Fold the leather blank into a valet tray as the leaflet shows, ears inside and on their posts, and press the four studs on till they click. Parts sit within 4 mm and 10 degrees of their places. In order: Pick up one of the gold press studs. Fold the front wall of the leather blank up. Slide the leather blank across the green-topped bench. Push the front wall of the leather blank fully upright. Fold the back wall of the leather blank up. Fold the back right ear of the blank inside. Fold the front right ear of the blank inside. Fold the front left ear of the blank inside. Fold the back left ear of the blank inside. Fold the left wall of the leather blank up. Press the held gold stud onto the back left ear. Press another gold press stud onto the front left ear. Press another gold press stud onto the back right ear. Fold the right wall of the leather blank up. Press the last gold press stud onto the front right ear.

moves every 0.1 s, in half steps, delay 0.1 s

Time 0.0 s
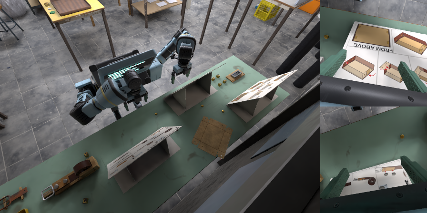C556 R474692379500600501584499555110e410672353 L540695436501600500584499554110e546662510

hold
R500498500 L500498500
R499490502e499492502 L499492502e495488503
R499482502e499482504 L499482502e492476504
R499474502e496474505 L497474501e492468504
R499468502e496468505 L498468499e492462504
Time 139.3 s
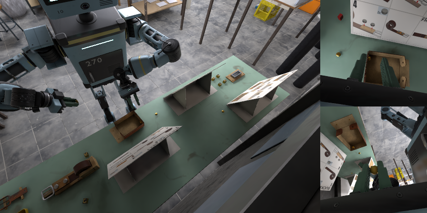C556 R401667364547577544440491580017e302641361 L471701383538577448419500441031e520634431

R567576528 L496566532521508547500
R565572525 L496564532522508549500
R562574524 L494562532522510549500
R560574524 L492558531523510547500
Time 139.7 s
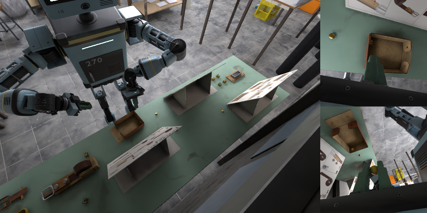C556 R414682369547577544440491579017e312648356 L470715390508591459419482444000e531642445

R562574522e555534480 L494558532525508546500
R562576522 L496554530522506543500
R562576524 L498532518512504527500
R562574524
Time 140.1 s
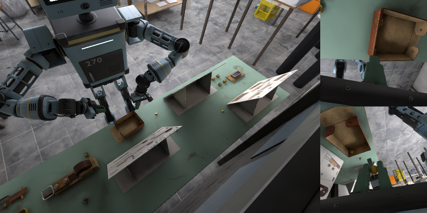C556 R427698375547576544440491579017e324657351 L469727396474594476424465445000e537649457

R562574522 L498500499
R562576522
R562574524
R562574524e565538506
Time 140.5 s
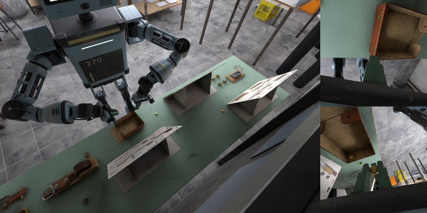C556 R441715380547576544440491579017e338667351 L469729397470593477425463445000e538650458

R564574523
R558570521
R536542514
R511514504
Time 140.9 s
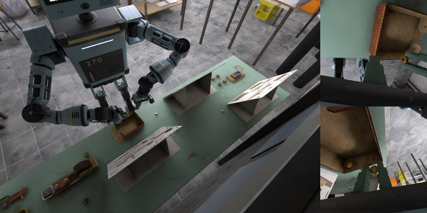C556 R455731386547576544440491579017e353676353 L469729397470593477425463445000e538650458

hold
hold
hold
hold
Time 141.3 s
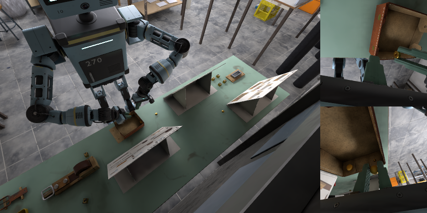C556 R456732387548576544440491580017e354677354 L469729397470593477425463445000e538650458

L503524499501498503500
L504548495501496503500
L504558493500496500500
L504552493500496500500
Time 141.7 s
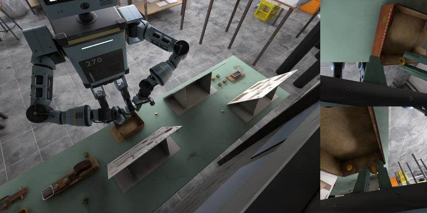C556 R456732387547576544440491580017e354677354 L469735396470593478427462443000e537653458

L500532494e491514489
L494512492
L490504491
L492504493
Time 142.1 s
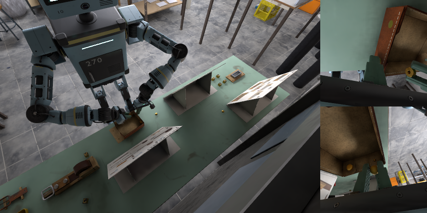C556 R456732386548576544440491580017e354677354 L469741395470593477428462442000e535657455

L495502496
hold
hold
hold
R517518514500494500500
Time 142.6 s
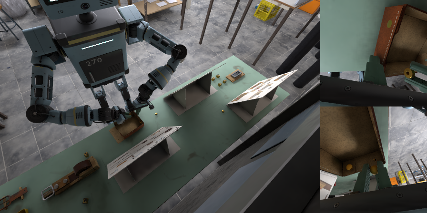C556 R456732386548576544440491580017e354677354 L468742394470593477428462442000e534657454

R529534526500490500500
R522528522 L500500500
R506508506498498499500
hold
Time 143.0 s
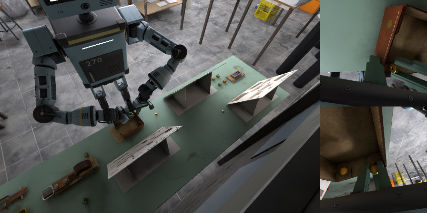C556 R460737390545576546437491577017e360680356 L468742394470593477428462442000e534657454

R498500499
hold
hold
R502514501502500501500
